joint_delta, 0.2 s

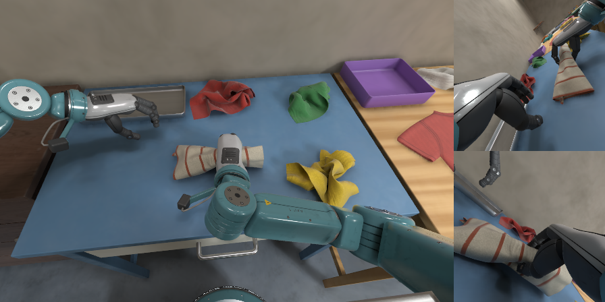R joints 42 14 -73 119 -34 -102 72, 483 -42 820, 49 -9 -87, 85 -15 50, 17, tips 15 25 125, 21 57 125, 5 57 126. L joints 71 55 -67 97 105 -41 -37, 554 161 862, 10 -31 -94, -45 83 -32, 40, tips 15 -19 124, 21 -74 125, 4 -74 125. Torso joints 219. Base. Head -6 54. Camera 178 -7 1262, 58 -6 -81, -10 -99 0

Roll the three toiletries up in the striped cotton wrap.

R500500500500500500500485t501515497i500494498m500493497 L440477566429637449303501t500500500i500500500m500501500 B500500500
